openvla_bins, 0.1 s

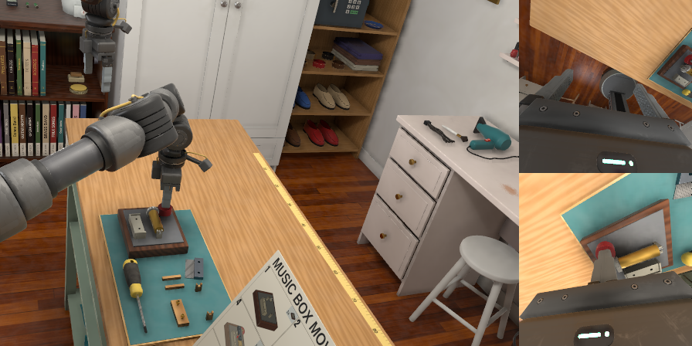R -239 75 1421, -20 84 51, 16 54 -83, 0. L -439 -256 1496, -20 84 51, 58 52 -63, 110. Base. Camera 910, 20 -84 -51

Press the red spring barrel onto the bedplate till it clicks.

127 130 130 128 128 128 0 128 128 128 128 128 128 255 128 128 128
